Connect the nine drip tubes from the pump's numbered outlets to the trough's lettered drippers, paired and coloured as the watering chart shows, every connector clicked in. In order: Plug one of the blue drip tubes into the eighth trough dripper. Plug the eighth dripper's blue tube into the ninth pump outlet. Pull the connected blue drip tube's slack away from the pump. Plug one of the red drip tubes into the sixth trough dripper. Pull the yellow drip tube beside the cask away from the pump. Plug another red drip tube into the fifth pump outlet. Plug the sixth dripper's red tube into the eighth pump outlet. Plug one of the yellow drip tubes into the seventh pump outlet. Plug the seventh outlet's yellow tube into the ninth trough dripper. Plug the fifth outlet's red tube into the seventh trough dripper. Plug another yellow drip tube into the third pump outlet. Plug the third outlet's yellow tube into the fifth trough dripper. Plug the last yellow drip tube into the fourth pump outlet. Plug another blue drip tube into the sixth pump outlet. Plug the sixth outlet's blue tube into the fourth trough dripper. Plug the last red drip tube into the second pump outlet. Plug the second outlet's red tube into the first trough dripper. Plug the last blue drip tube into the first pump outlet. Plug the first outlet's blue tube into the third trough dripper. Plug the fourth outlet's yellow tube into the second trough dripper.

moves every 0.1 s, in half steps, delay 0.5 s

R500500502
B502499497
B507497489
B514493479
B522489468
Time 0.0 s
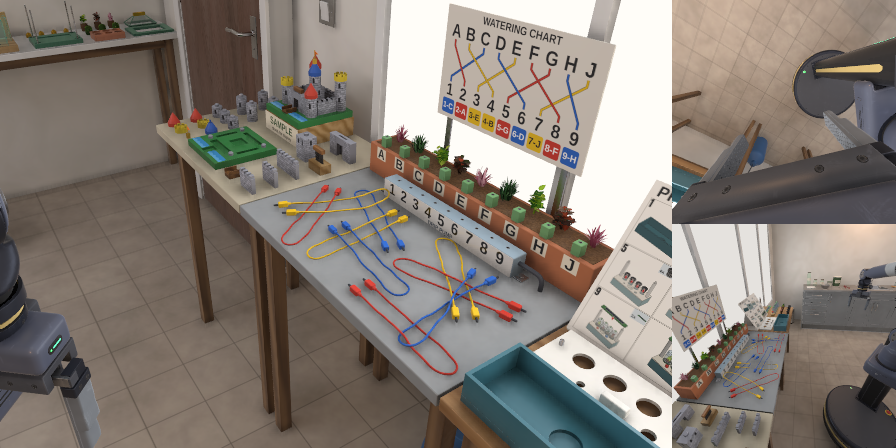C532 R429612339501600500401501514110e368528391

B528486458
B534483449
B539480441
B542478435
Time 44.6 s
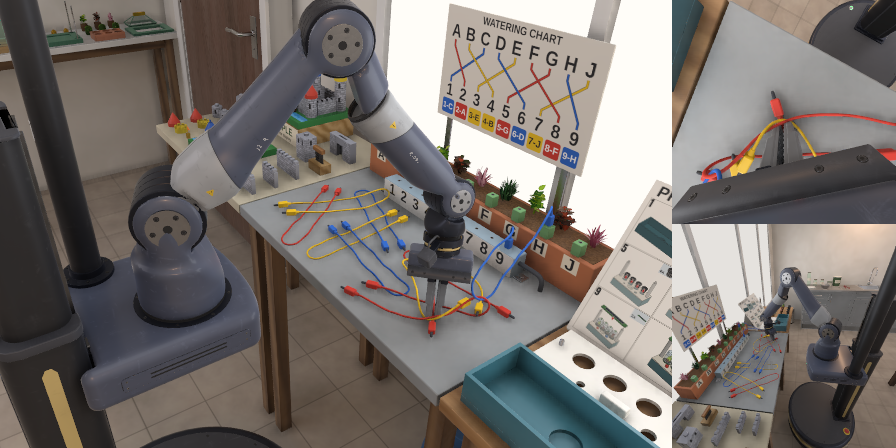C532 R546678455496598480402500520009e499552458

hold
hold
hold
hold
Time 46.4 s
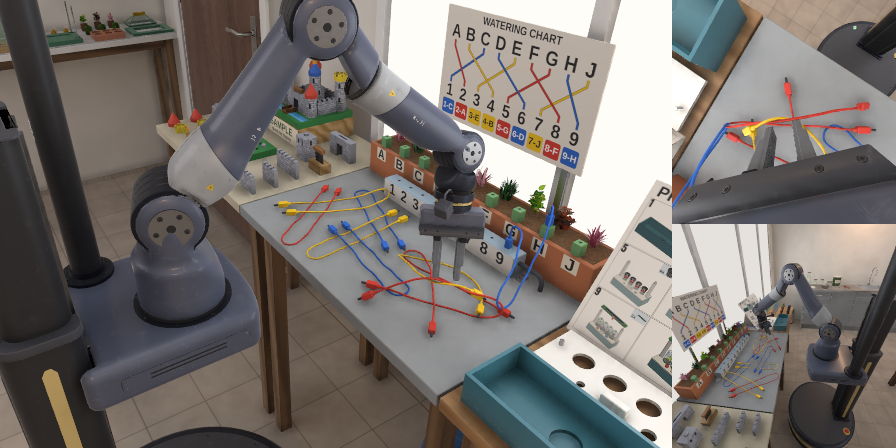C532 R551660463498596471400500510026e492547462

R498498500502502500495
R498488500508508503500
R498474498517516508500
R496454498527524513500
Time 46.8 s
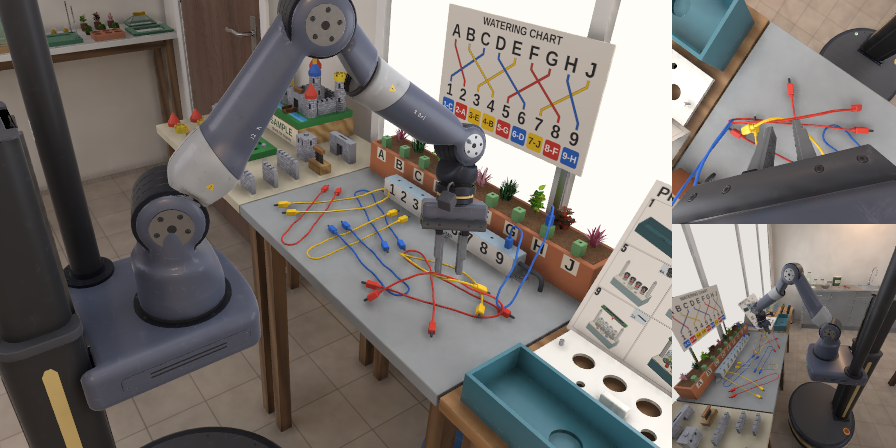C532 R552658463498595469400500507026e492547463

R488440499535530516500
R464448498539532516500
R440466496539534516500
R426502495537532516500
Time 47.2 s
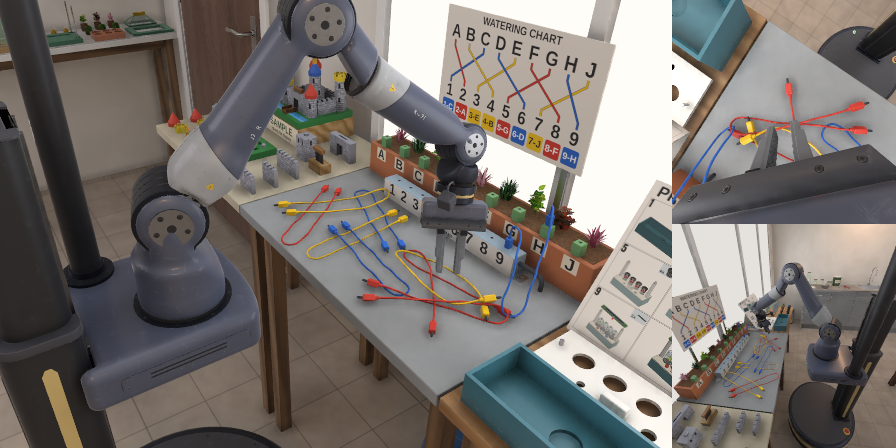C532 R552657463497595470400500509021e492547462

R422532494539532516500
R432550495536532518500
R446552497536534518500
R464550498537534516500
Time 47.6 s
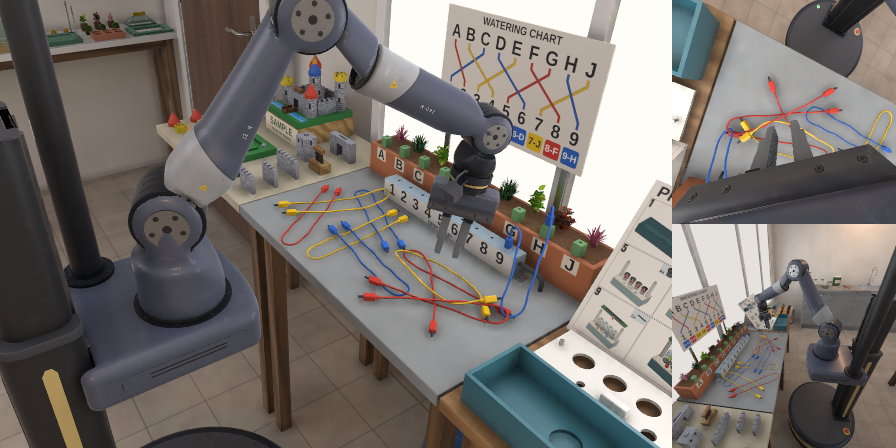C532 R548646463482598498406484529021e488543454

R476546498537532516500
R486538499533528515500
R494530499529526513500
R498518500521518508500
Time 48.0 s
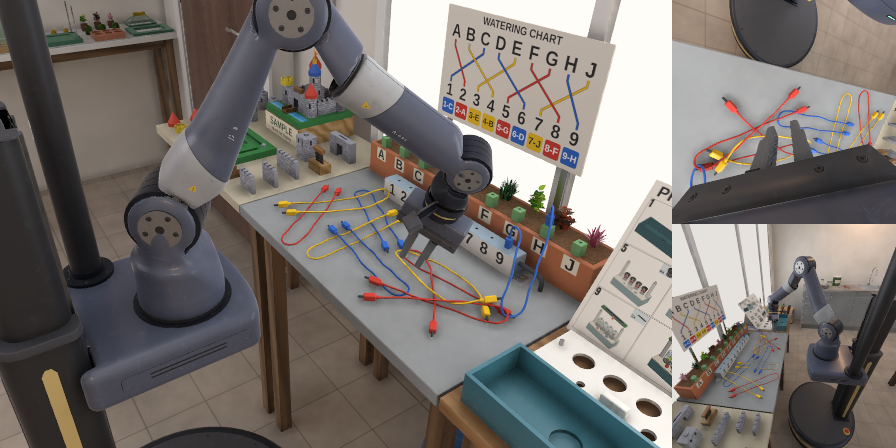C532 R533651462474592530418463543021e486541445

R498510500514512505500
R498504500506506503500
hold
hold
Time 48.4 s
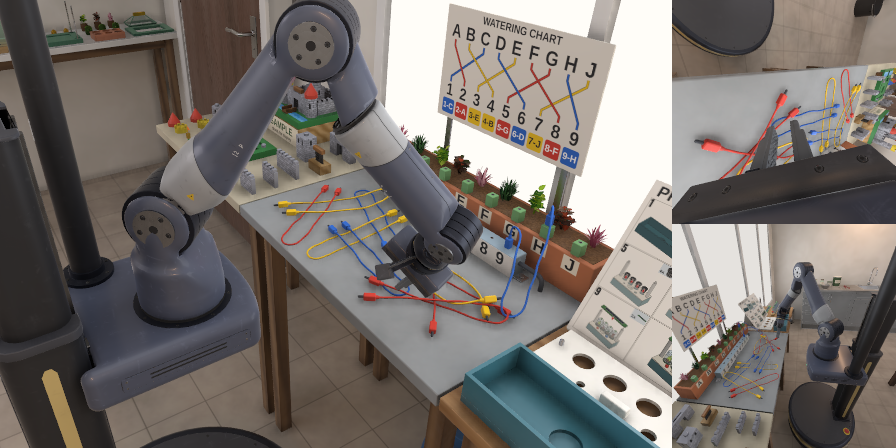C532 R527662461475576560435441548021e494548435

hold
hold
R500498502
hold
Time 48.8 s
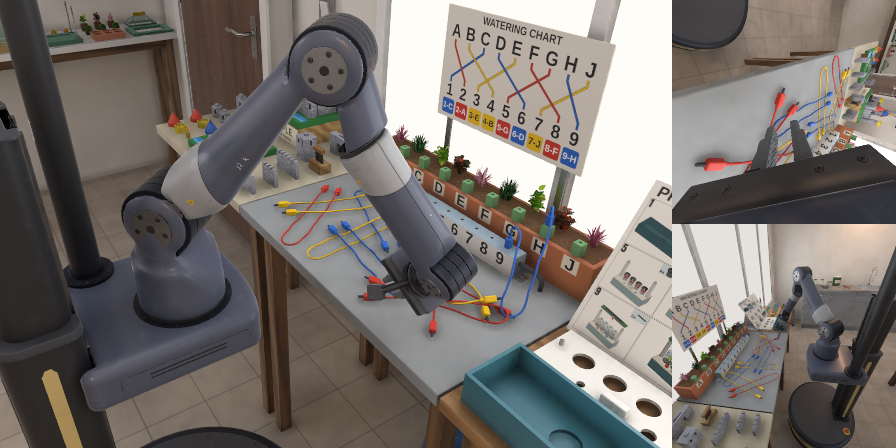C532 R527665461478567570443432547021e498552430

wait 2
R500498502491504507505
R502496504478508518500
R505494507467512525500
R507492509461514530500
R507490511459514532500
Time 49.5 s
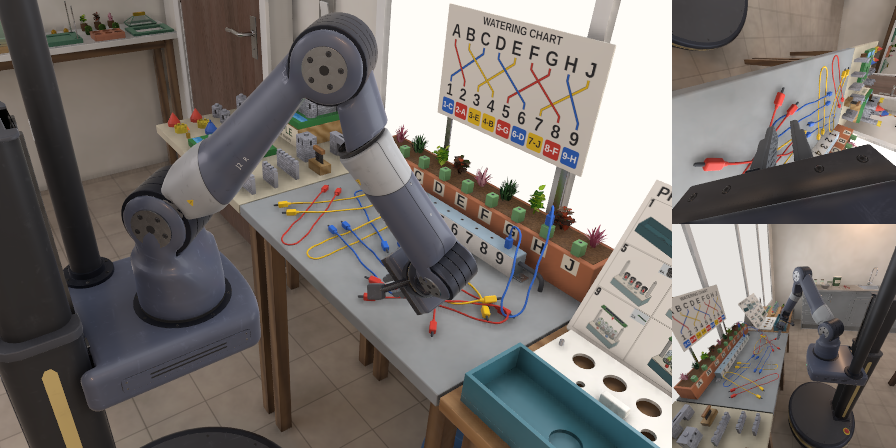C532 R527664462478568570443432547021e498552430

R507490513459516532500
R509490513461516532500
R509490513458516534500
R509494511458516534500
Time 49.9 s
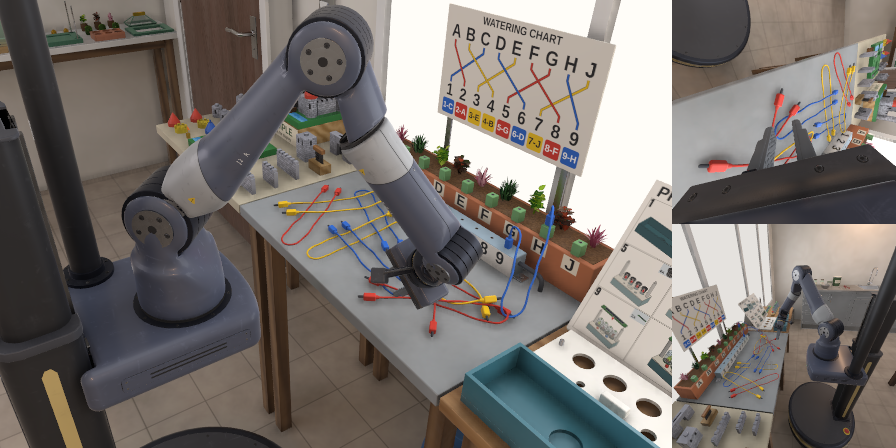C532 R527664462473574562454434559026e497550435

R509496511459516532500
R505500509459516532500
R503504506461514532500
R502506502465514529500
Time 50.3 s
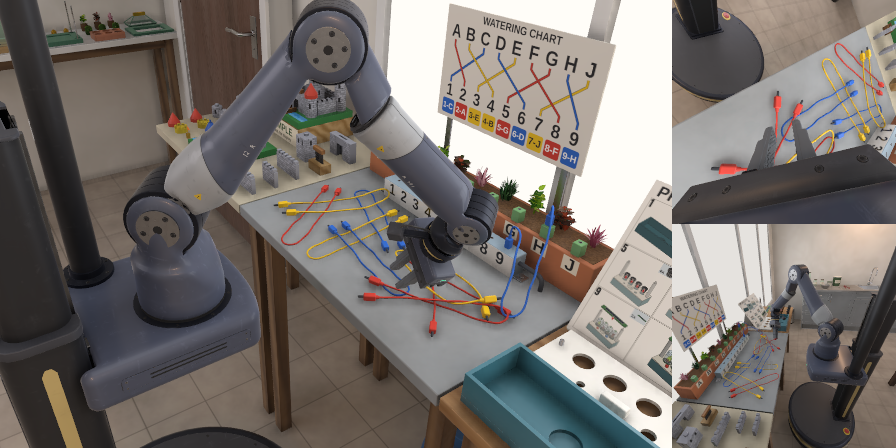C532 R529661465460582541477448582026e497550443

R500506502469512525500
R498502500478508518500
R498502500487504511500
hold
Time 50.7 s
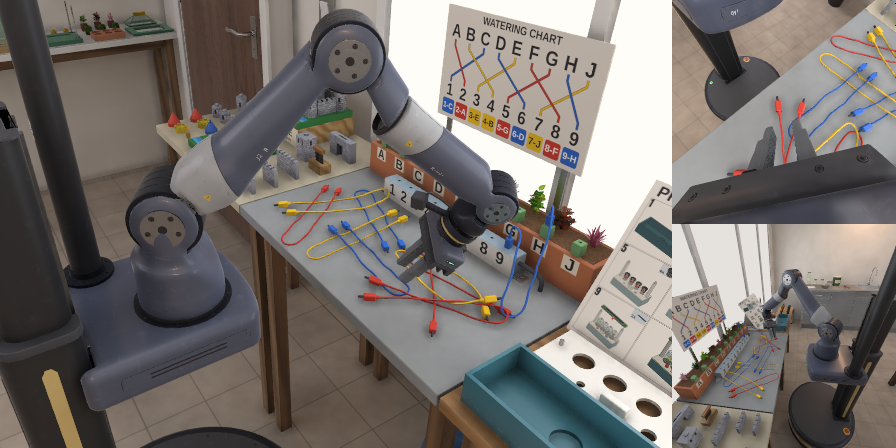C532 R531661468443580520498474596026e503556451

R496500500498502502500
hold
hold
R488504499502498500500
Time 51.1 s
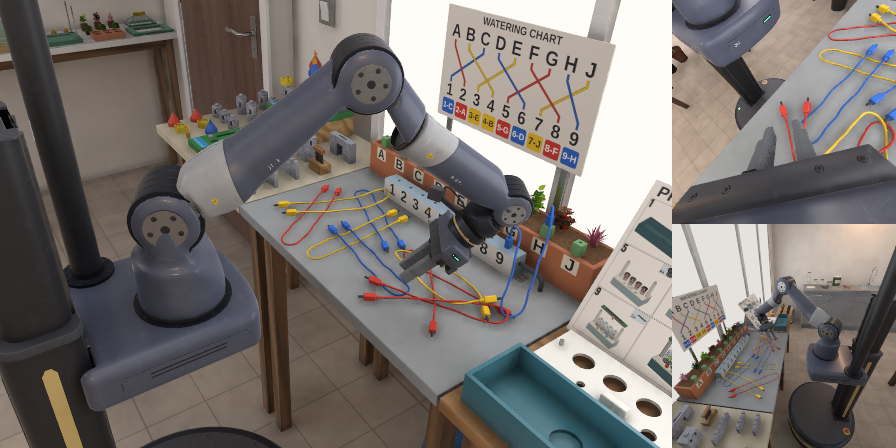C532 R532662468430571508509497600026e510565455

R476510502
R459520504500496498500
R449530505
R449540505500496500500
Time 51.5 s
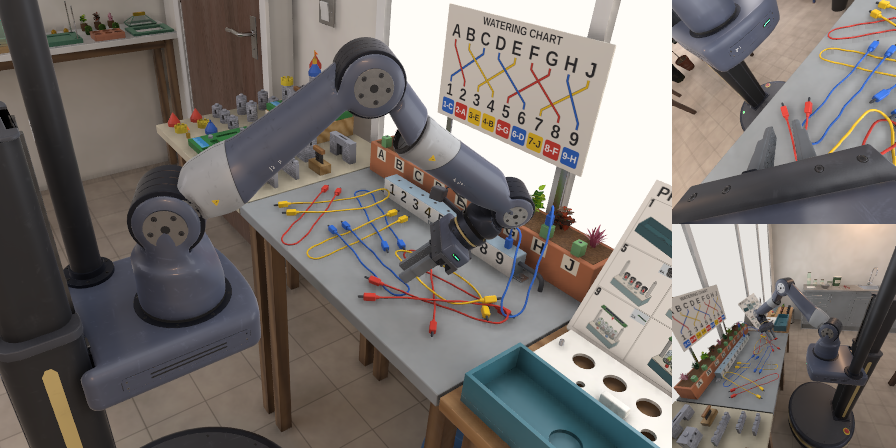C532 R532662468429570507511501599026e510566456

R457544504500496500500
R472544501
R486536501
R496522500
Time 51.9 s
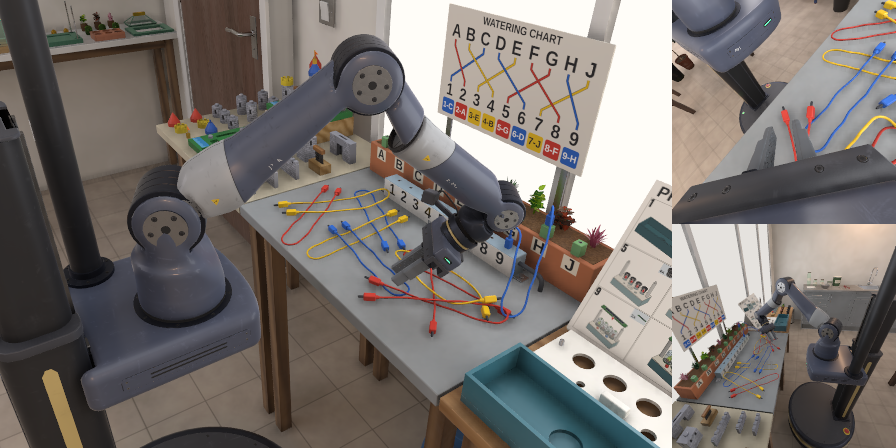C532 R528664468429570507510500600026e509565456

R498512500
hold
R500502500
R500502500500500500474
